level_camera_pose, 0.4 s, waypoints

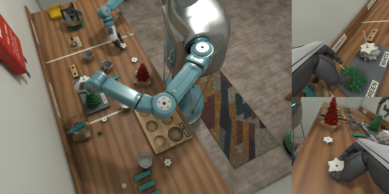R -154 989 938, 45 89 -1, -2 0 -100, 21, tips 15 21 124, 15 71 125, 7 44 69. L -293 886 525, 2 98 21, 100 0 -6, 22, tips 16 -21 124, 16 -73 126, 6 -43 74. Base. Camera 1017, 0 87 49, 100 0 0
R461747485545589499498500400021t500500500i500500500m500500500 L427721381502598521600500494022t500500500i500500500m500500500 B500500500

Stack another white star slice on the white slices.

R454736476544589492483500401007t501510499i501490498m500500496 L428710377502598522600500493023m500500501
